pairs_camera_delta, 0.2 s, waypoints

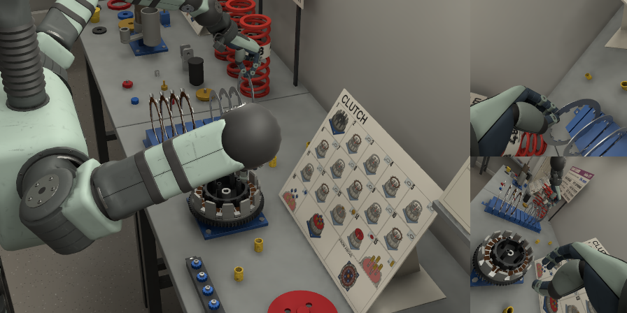R 27 30 1468, -7 71 70, 35 -64 69, 30, tips 13 18 104, 20 60 105, 5 61 105, -8 34 56. L 32 -211 1825, 1 82 57, -95 19 -25, 0, tips 13 -35 103, 20 -42 105, 5 -43 104, -9 -35 48. Base. Camera 1054, -1 -82 -57

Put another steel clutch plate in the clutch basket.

R: position x=+0 y=+0 z=+0 thumb thumb_x=+0 thumb_y=+0 thumb_z=+0 index index_x=+0 index_y=+0 index_z=+0 middle middle_x=+0 middle_y=+0 middle_z=+0 ring ring_x=+0 ring_y=+1 ring_z=+0 | L: position x=+8 y=-7 z=-37 rotation rx=+0.0 ry=-0.1 rz=+0.2 thumb thumb_x=+4 thumb_y=-29 thumb_z=-18 index index_x=-5 index_y=+16 index_z=-9 middle middle_x=-1 middle_y=+14 middle_z=-9 ring ring_x=+0 ring_y=+0 ring_z=+0 | base forward=+0 left=+0 turn_left=+0.0
